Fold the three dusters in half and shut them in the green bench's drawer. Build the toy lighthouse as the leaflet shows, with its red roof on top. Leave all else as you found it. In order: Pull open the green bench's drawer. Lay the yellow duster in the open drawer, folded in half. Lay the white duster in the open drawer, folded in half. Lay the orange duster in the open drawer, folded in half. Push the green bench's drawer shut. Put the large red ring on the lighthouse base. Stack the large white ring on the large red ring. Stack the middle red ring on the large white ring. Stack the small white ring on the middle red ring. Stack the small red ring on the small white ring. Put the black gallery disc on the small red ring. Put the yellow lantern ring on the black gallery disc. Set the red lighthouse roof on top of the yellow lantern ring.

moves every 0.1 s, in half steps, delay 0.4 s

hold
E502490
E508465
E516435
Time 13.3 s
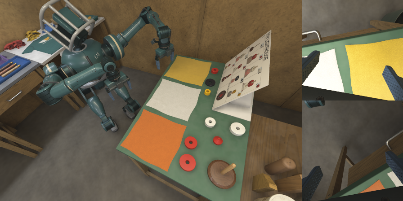C553 R438656382500600500578500563110e369611351 L505655439500600499578500563110e481604511

E521414
E522412
E516433
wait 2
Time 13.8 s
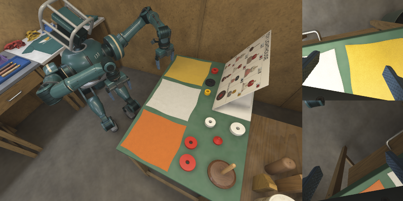C553 R438656382500600500578500563110e369611351 L505655439500600499578500563110e481604511

hold
hold
hold
hold
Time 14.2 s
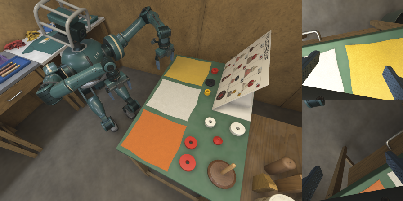C553 R438656382500600500578500563110e369611351 L505655439500600499578500563110e481604511

hold
B498501505
B491502516
B482504533
B473506548
B467507560
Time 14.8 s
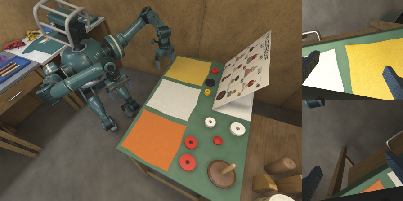C553 R438656382500600500578500563110e369611351 L505655439500600500578500563110e481604511

B463507568
B461507571
B462508570
B465507565
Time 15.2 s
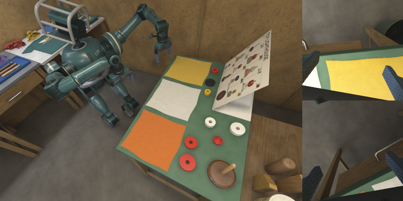C553 R441656398500600500571500571110e375611358 L503655462500600500571500571110e473604526

B470506555
B477505542
B486503527
hold
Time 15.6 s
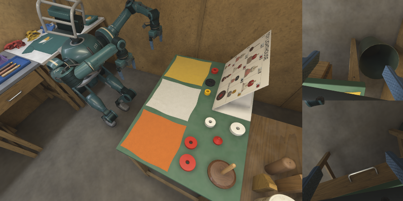C553 R443656425500600500557500582110e387611376 L492655499501600499557500582110e449604561

hold
hold
hold
hold
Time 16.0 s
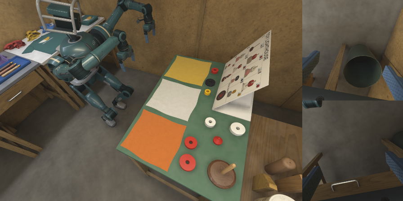C553 R442656445500600500545500589110e393611389 L481655525501600499546500589110e430604580

hold
E497501
E479507
E448516
E415526
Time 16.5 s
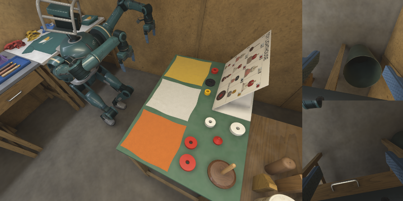C553 R442656445500600500545500589110e393611389 L481655525501600500546500589110e430604580

E391533
E386535
E400530
E433521
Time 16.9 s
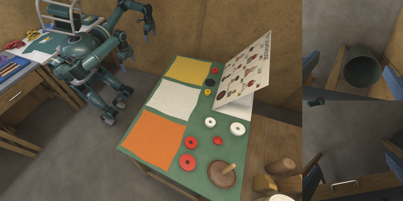C553 R442656445500600500545500589110e393611389 L481655525501600500546500589110e430604580

hold
hold
hold
hold
